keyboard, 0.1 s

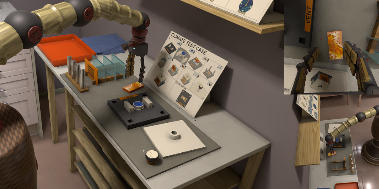R 21 743 1413, -3 100 -4, -68 1 73, 69. Camera 836, 4 52 86, 100 -7 0

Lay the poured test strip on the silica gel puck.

> a1 f5 w3
